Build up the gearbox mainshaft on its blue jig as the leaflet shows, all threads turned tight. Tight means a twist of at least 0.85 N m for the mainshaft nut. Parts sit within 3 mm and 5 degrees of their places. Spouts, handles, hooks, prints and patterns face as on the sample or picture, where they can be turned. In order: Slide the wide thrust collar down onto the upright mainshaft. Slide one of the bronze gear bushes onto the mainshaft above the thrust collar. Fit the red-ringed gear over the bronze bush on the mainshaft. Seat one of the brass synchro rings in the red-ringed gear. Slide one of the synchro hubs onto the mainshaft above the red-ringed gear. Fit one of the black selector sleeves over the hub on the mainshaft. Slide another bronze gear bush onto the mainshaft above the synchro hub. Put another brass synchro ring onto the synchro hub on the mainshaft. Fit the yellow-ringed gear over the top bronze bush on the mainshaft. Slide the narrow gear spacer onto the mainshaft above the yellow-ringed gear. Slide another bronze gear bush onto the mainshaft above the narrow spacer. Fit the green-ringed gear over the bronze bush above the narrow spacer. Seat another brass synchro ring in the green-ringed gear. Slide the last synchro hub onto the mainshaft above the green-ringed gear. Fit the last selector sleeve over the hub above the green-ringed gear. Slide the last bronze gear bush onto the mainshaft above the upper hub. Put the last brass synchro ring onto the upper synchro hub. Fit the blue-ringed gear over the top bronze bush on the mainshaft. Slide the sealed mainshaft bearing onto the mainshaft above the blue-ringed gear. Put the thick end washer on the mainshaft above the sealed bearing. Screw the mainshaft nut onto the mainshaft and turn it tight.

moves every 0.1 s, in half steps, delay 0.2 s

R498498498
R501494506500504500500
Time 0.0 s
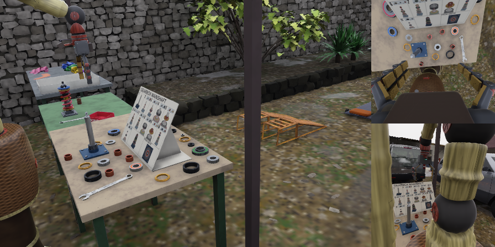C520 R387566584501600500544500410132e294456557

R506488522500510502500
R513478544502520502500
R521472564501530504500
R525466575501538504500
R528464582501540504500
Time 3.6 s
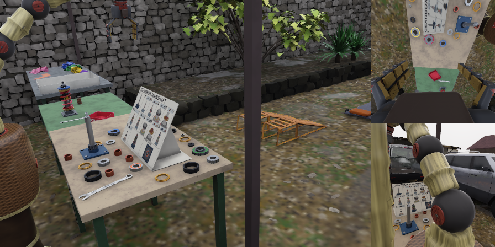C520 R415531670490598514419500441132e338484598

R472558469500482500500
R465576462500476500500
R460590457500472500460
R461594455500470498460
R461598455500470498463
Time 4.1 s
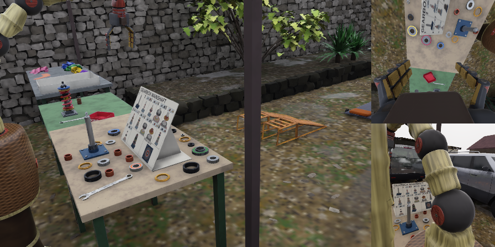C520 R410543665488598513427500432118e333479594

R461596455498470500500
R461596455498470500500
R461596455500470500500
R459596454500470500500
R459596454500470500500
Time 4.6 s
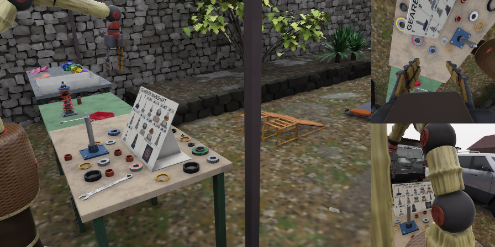C520 R401568655486599509447500415073e327474589

R458596456500468500500
R458596456500470500500
R462590459498470498500
R466584460498474498500
R472564469500478500500
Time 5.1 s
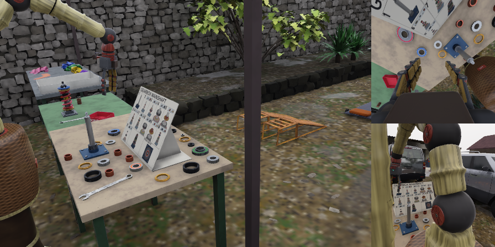C520 R391594644484599505472500404073e326475588

R480542477500486500500
R490518488
R495504493500498500500
hold
hold
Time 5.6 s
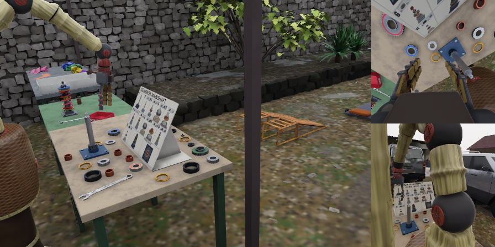C520 R385609638485599502488500401073e327478588

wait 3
R498496498
hold
hold
R498498498
R498508498e507514506
R498522498e507528506
R498536498e509540506
R500542498e510546508
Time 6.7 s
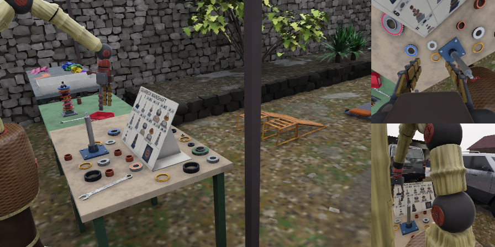C520 R385610638484599502488500401073e327478588

R500538498e509542506
R498532498e507540506
R498528498e505538503
R498530498e505540503
R499534496e505542503
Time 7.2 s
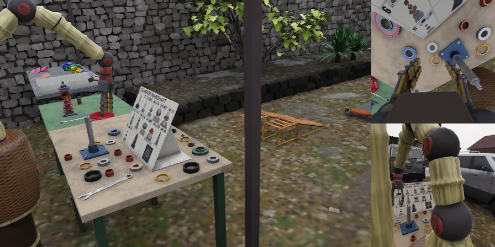C520 R385620638484599502488500401073e328487589

R498534498e507542504
R498530498e505540503
R500530498e505540505
R500532498e505542503
R498534498e507542506
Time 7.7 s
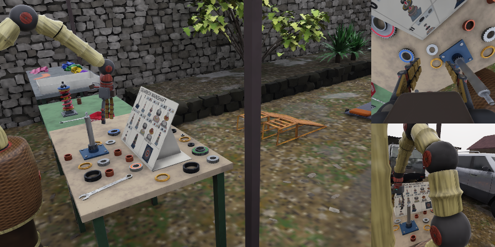C520 R385629638484599502488500401073e328496589

R498530498e505538503
R498528498e505536503
R498528498e505536503
R498528498e505538503
R500530498e505538503
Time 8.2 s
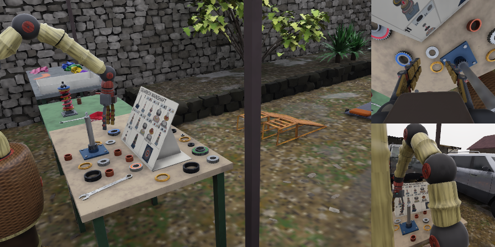C520 R385637638484599502488500401073e328505589

R500528498e505538503
R498528498e505536503
R498528498e505536503
R498522498e503534503
R500512498e502528500
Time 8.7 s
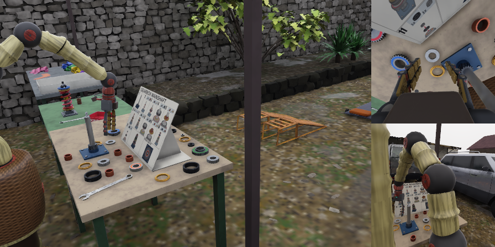C520 R385646638484599502488500401073e328513589

hold
hold
hold
hold
hold
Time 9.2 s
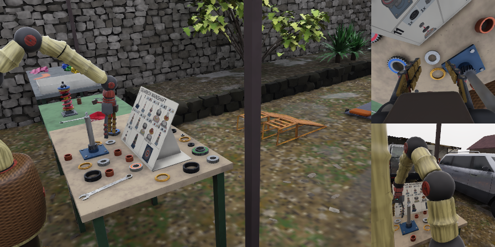C520 R385649638484599502488500401073e327518588

hold
hold
R498512498
R498528498
R500544498
R502546500500500498490
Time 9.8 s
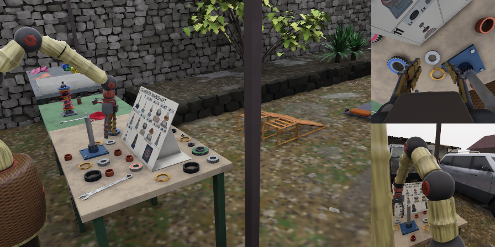C520 R385650638484599502488500401073e328518589

R498538498
R498524498
R499510496
R499504496
hold
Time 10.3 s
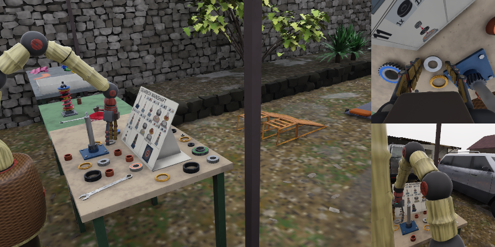C520 R385660638485599502488500401069e332523591

R497504495498500502460
R497504495498500502460
R497504493498500502460
R496506491498500502460
R495506493498502502490
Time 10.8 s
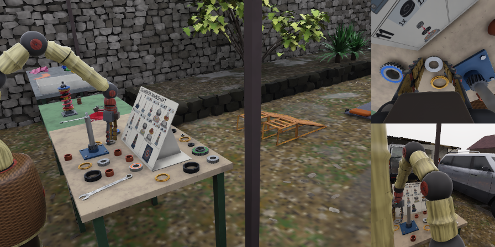C520 R386660639486599503489501401058e331522591

R495506495497502503490
R497506495497500503490
hold
hold
hold
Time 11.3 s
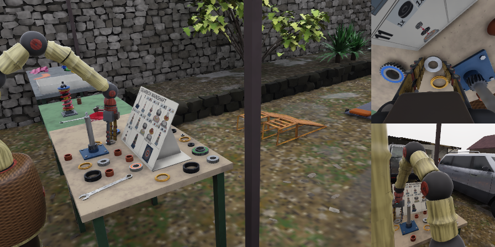C520 R386660639485599503488502401052e332522591

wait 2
R495490495
R495470495
R498436498
R499408496
R498392489
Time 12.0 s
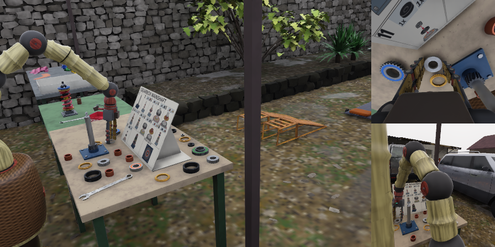C520 R385659638484599502488500401052e331522591

R497392483
R500394471
R499398459
R496404444
R492412433
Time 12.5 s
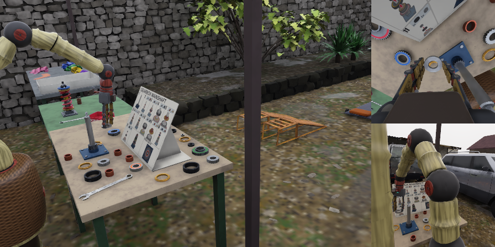C520 R385632634485599503489501401052e321511583

R493418427
R494422423
R493426425
R494432431
R495448448
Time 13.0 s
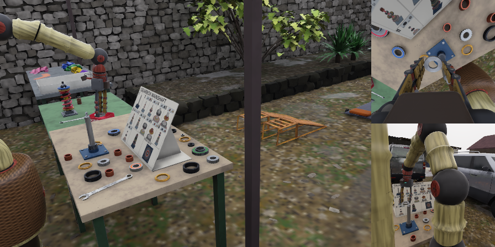C520 R384611617485599503489501401052e310502571

R496464462
R498482481
R500490492
hold
hold
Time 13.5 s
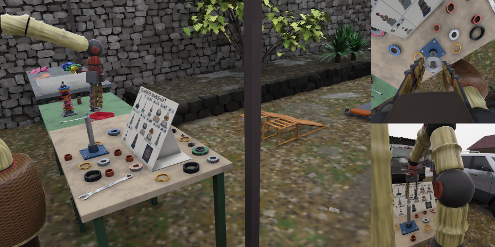C520 R383601608484599502489500401052e304499565

hold
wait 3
R480498500
R461500502
R440506506
R433514506
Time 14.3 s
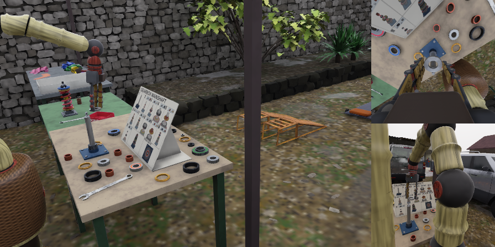C520 R382602608484599502489500401052e303498565

R452526504500500500500
R480534500
R498536498
R503536497501500504500
R500548498502500509500
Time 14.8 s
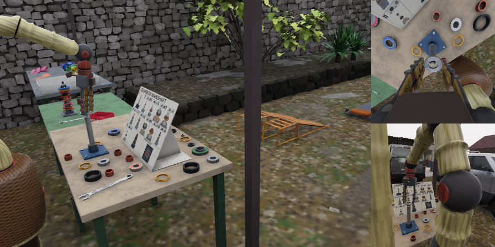C520 R370607609485599502489500401052e296497563

R499568496501500513500
R501584496501500513500
R501592496501500515500
R499594496501500513500
R499592496
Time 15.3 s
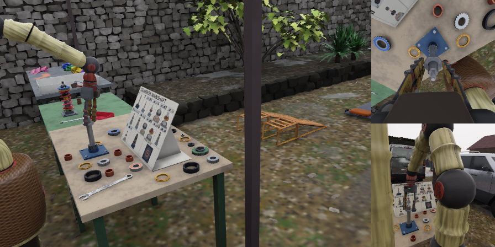C520 R371622609477597503488500401052e306501567

R497580495502500502500
R497566495
R497546495500500502500
R497530495
R497512495
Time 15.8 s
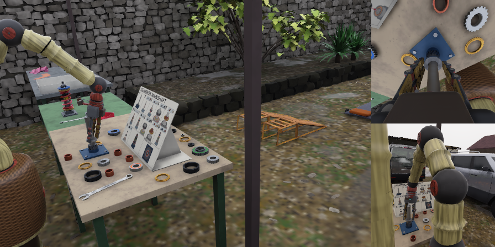C520 R371644609472596504488501401052e319509572

hold
hold
R497500495500500500514
hold
hold
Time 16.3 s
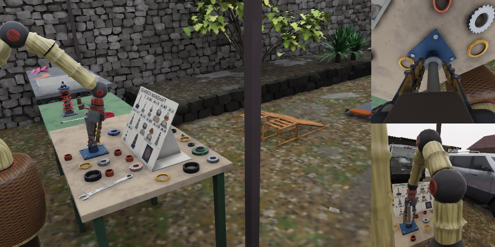C520 R371648609471596504488500401052e322511574

hold
hold
hold
hold
hold
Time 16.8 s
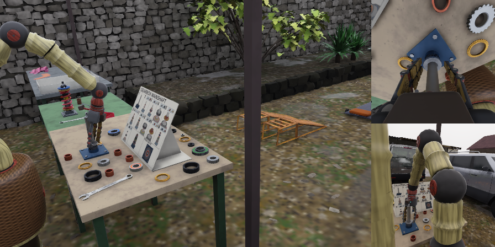C520 R371649609471596504488500401067e322511574

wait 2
R500478498500498500500
R500456498500496500500
R500428498500492500500
R498408498500490500500
R500392498500490498500
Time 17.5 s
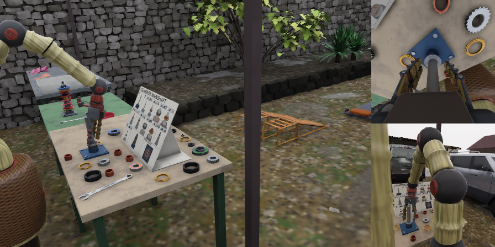C520 R371643609471596503490500401066e320509573

R500386498500490500500
R500386498500488500500
R497388497500486500488
R478398487500482500500
R457414479500478500500
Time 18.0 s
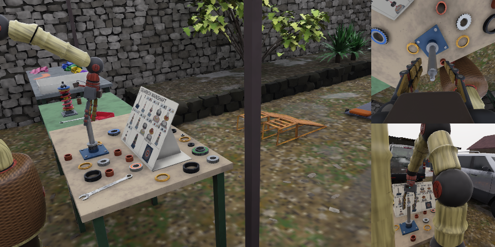C520 R371619609472596501498500400066e308502568

R431462467500474500500
R415510459500474500500
R411550457500474500500
R418564460500474500500
R434578466500476500500
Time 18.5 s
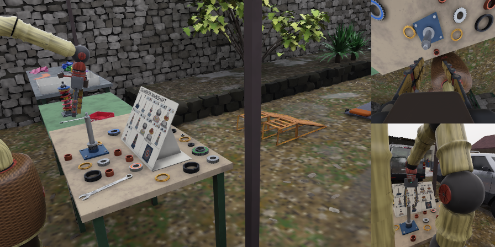C520 R356607602474596495520501402054e293496561

R447588472500480500500
R463598482500484500500
R476604487500488500500
R490602492500490500500
R497594495500490498500
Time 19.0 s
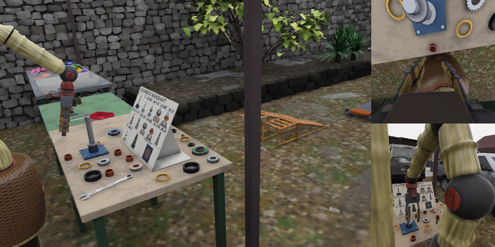C520 R343629596476597490537500407054e288497560

R498572498500492498500
R498548498500494498500
R498520498
hold
hold
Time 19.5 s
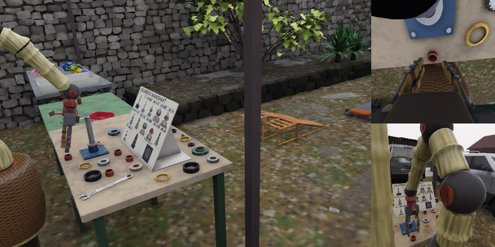C520 R342649595477597488544499410054e300503567

hold
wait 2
R500510498
R500522498
R500532498
R500532500502500500491
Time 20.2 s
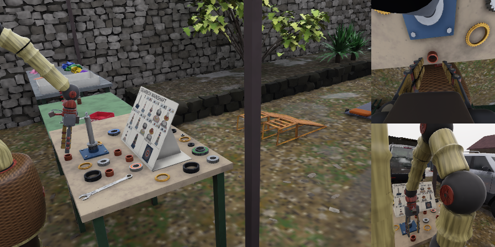C520 R342649595477597488544500410054e301503568

R498528498
R498520498
R498510498
hold
hold
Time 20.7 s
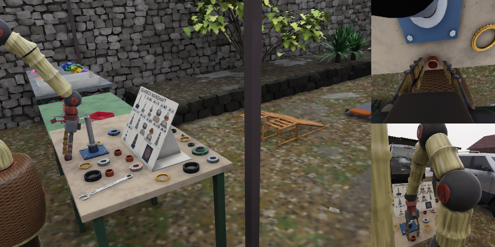C520 R342658595477597489543500410054e306507571

R500496498500500500460
R500496498500500500460
R500496498500500500460
R498498498500500500464
R498498498
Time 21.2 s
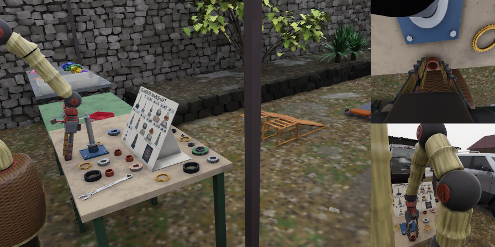C520 R342658595477597489543500410036e307507571

hold
hold
hold
R498482498
R498462498
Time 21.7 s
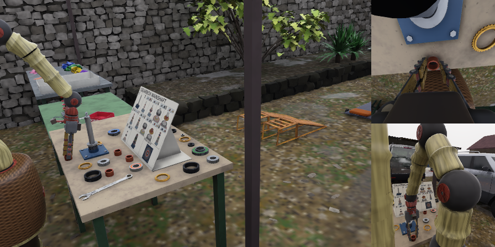C520 R342658595477597489543500410035e307507571

R500432498
R500412498
R500396498
R500392498
R500390498
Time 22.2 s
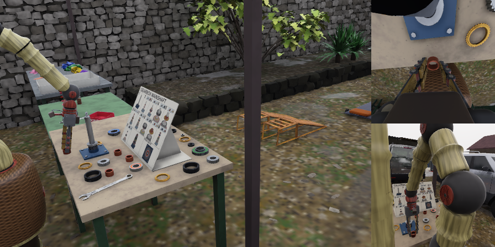C520 R342647595477597489544500410035e299502566

R504390501
R513392505
R526396512
R545406520
R561418529
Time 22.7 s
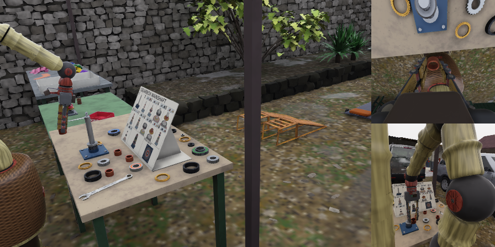C520 R343620596477597489544500410035e284496557

R576434537
R585448541
R585460541
R576468537
R552490523
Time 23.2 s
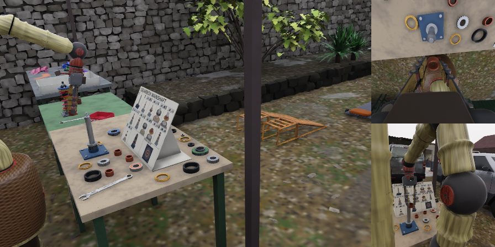C520 R359601604476596489544500410035e292496562

R527508510
R508512502
R500504498
hold
hold
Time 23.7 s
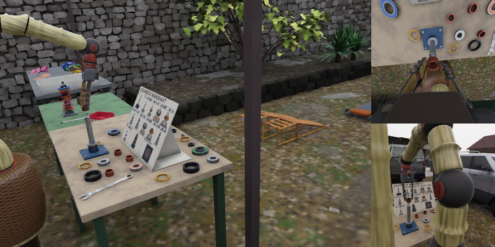C520 R370599610476596489543500410035e301498567

hold
hold
R498512498
R498528498
R498536498
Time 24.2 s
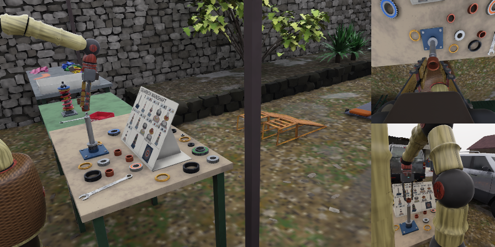C520 R370600610477597489543500410035e301498567

R498532498
R499528496
R499532496
R498548498
R498568498
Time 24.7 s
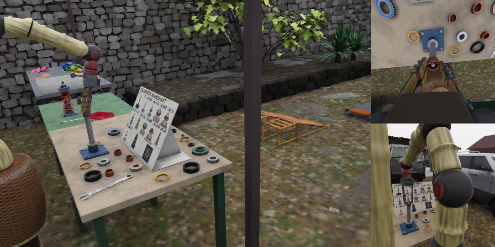C520 R371607610476597489543500410035e304500569

R498580498
R499584496
R499584496
R498582498
R498570498
